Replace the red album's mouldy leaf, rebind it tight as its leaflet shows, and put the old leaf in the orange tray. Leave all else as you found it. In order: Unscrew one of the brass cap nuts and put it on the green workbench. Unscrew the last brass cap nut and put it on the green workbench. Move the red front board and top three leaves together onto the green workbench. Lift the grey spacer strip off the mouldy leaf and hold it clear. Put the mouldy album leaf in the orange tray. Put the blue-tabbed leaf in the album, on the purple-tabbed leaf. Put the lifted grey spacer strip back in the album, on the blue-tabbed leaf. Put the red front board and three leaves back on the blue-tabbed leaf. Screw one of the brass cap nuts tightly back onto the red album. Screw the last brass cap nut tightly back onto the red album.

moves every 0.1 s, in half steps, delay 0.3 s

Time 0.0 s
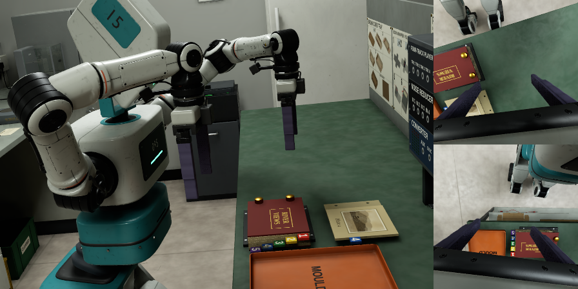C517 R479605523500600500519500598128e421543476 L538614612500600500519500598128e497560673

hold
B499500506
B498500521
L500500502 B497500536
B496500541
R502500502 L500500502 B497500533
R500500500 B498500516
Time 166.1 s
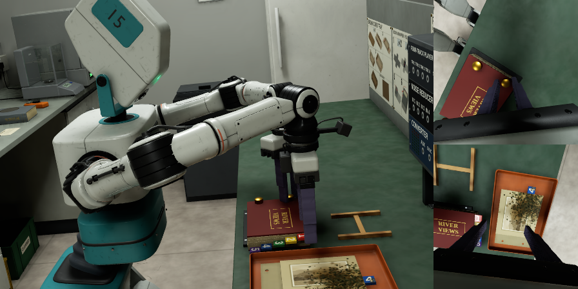C517 R532629508500600500495500400096e466572473 L531642580500600500573500568031e504585650

L500500500500380500500
L500500500500380502500
L500500500500382502500e496486501
L500500500500382500500
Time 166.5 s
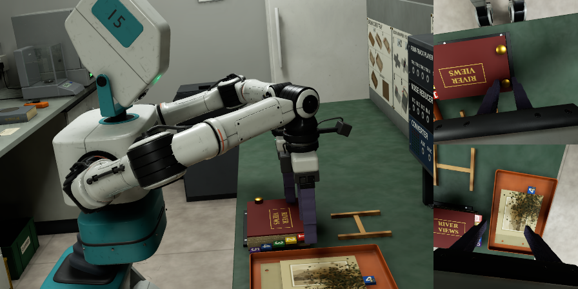C517 R532629508500600500495500400096e466572473 L531642580501600500493500600031e504583649

L500500500500380500500
L500500500500380500500
L500500500500382500500
L498500500500382500500e494480499
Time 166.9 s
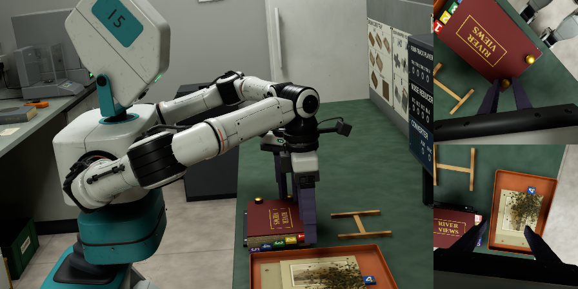C517 R532629508500600500495500400096e466572473 L531642580500600500418500557031e503580649

L500500500500380498500
L500500500500380498500
L500500500500382500500
L500500500500382500500
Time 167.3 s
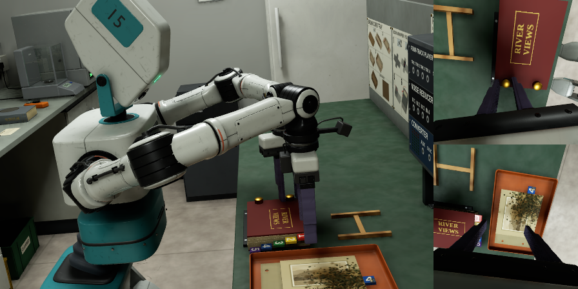C517 R532629508500600500495500400096e466572473 L531642580500600500404500471031e502577649

L500498500500380500500
L500498500500380500500e490478497
L500500500500382500500
L500500500500382500500
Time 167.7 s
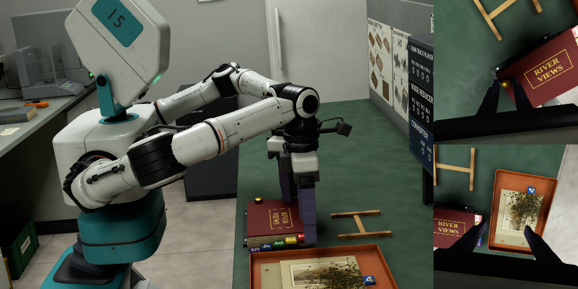C517 R532630508500600500495500400096e466572473 L531642580500600500464500407031e501573649

L500500500500380500500
L500500500500380500500
L500500500500382500500e485472490
L500500500500382500500
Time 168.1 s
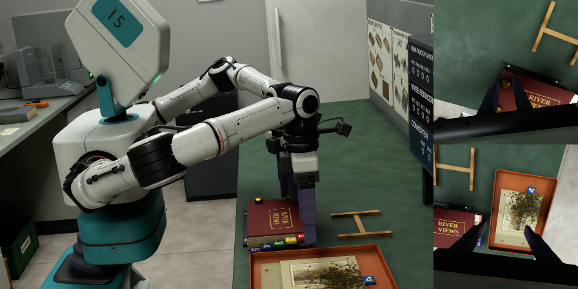C517 R532630508500600500495500400096e466572473 L531642580500600500550500414031e499569648

L500498500500390500469
L500500500500430500500
hold
hold
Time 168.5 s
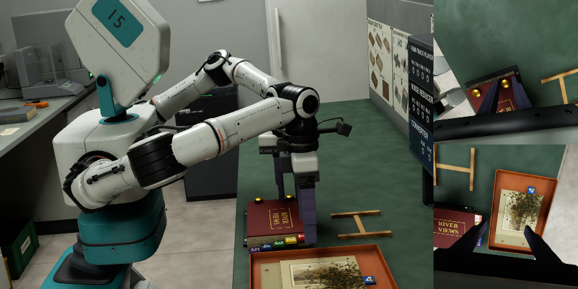C517 R532629508500600500495500400096e466572473 L531642580500600500599500486031e496563646

L500500500500500500500
hold
hold
hold
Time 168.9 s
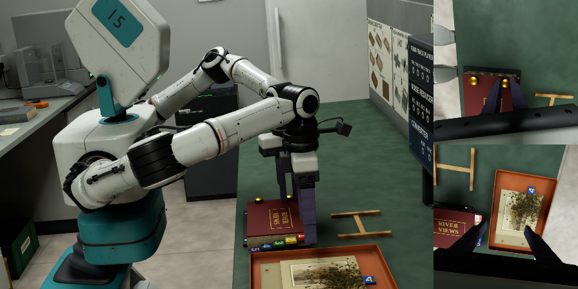C517 R532629508500600500495500400096e466572473 L531642580500600500599500517021e495562645

L500500500500550500500
L500500500500600500500
L500500500500618500500
L500500500500618500500
L500500500500620500500
L500500500500620500500
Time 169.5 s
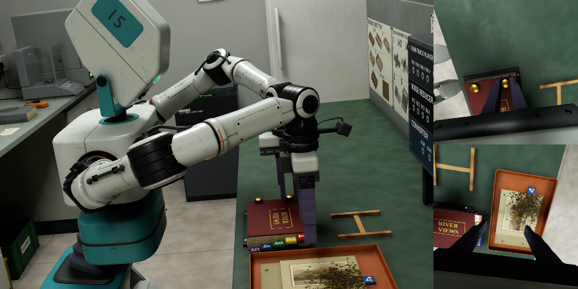C517 R532629508500600500495500400096e466572473 L531642580500600500598500480021e496564646

L500500500500618500500
L500500500500618500500
L500500500500620500500
L500500500500620500500e506514503
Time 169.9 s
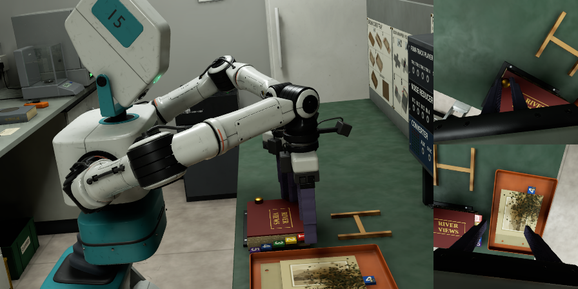C517 R532629508500600500495500400096e466572473 L531642580500600500545500411021e499569648

L500500500500618502500
L500500500500618500500
L500500500500620500500
L500500500500620500500
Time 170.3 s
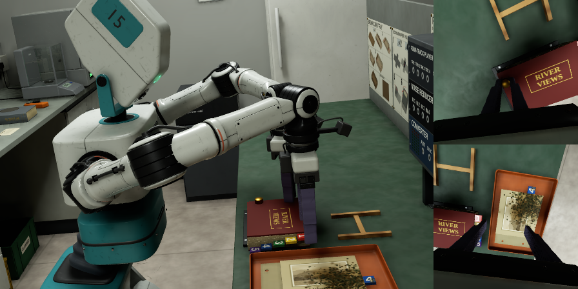C517 R532629508500600500495500400096e466572473 L531642580500600500459500409021e501573649

L500500500500620500500
L500500500500618500500
L500500500500618500500
L500500500500620500500e502506500
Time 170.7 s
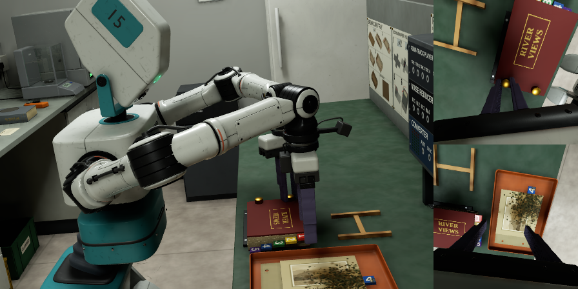C517 R532629508500600500495500400096e466572473 L531642580500600500403500476021e502577649

L500500500500620500500
L500500500500620500500
L500500500500620500500
L500500500500618500500
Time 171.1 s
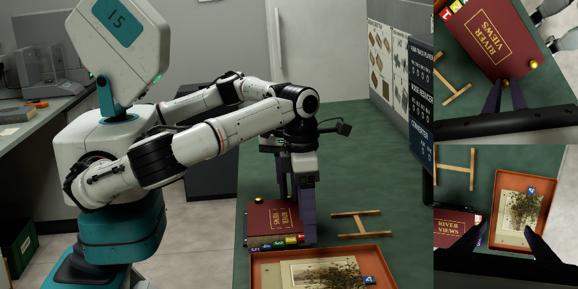C517 R532629508500600500495500400096e466572473 L531642580500600500421500561021e503580650

L500500500500618500500
L500500500500620500500
L500500500500622500500
L500500500500612500500
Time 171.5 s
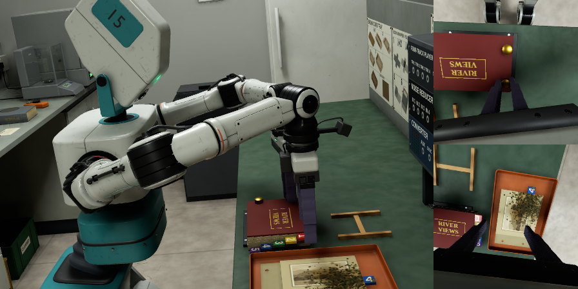C517 R532629508500600500495500400096e466572473 L531642580500600500498500600021e504583650

L500500500500570498500
L500500500500526498500
hold
hold
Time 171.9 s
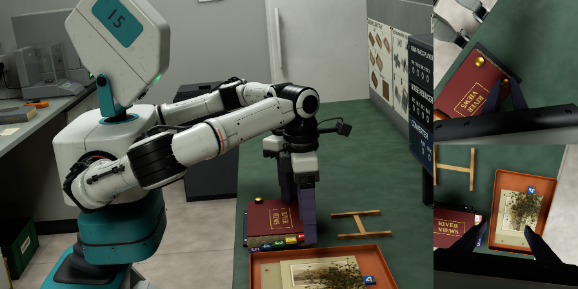C517 R532629508500600500495500400096e466572473 L531642580500600500575501566022e504586649

L500500500500500500510
hold
hold
hold
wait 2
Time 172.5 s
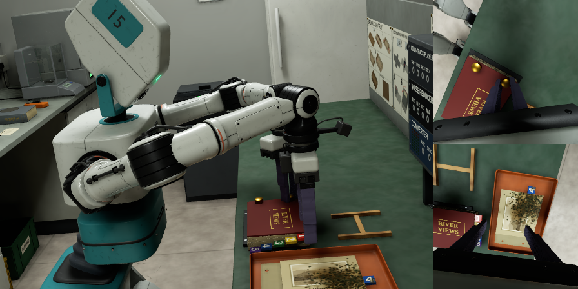C517 R532629508500600500495500400096e466572473 L531642580500600500582500557021e504586650

L500498500
L500486500
L498468502500500500507
L492446511500488500500
L486432526502474500525
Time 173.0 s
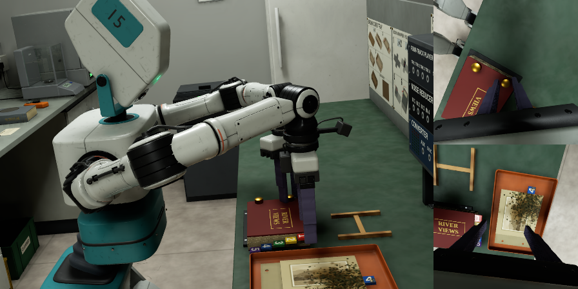C517 R532629508500600500495500400096e466572473 L531642580500600500582500557031e504586650

L475438547500452500500e486458544
L467450564500434500536e481458566
L464458572500426502500e474454573
L464464568500430502507e470458569
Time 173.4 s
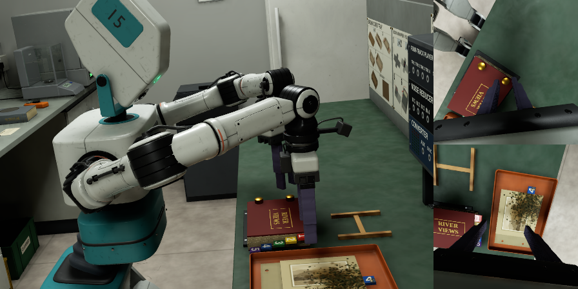C517 R532629508500600500495500400096e466572473 L530631583500600500576500565037e503580651

L471472552500446502500e475472551
L481482534502464502500
L492492517502482502500
hold
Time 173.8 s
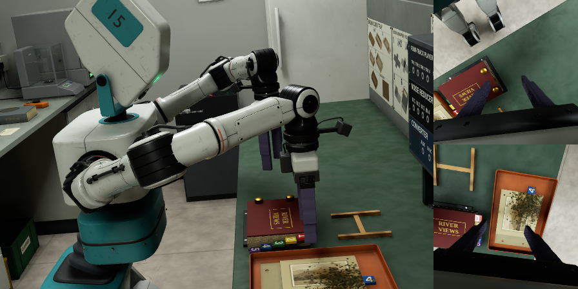C517 R532629508500600500495500400096e466572473 L522621597501600499535500594080e498571667

hold
hold
L500500500500500500500
L500500500
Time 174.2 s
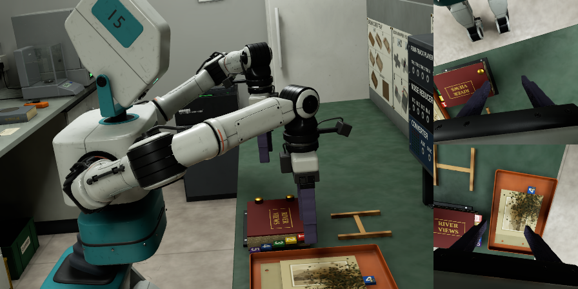C517 R532629508500600500495500400096e466572473 L520619602500600500518500598080e496569671

hold
hold
hold
hold
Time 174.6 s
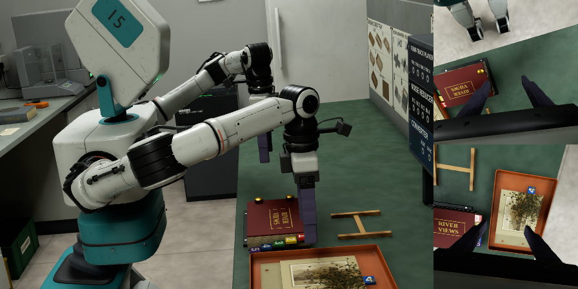C517 R532629508500600500495500400096e466572473 L520619602500600500518500598080e496569671

hold
hold
hold
hold
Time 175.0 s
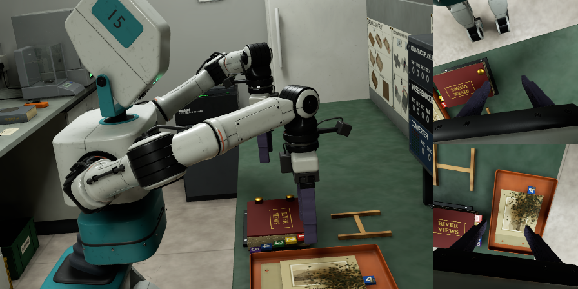C517 R532629508500600500495500400096e466572473 L520619602500600500518500598080e496569671

done
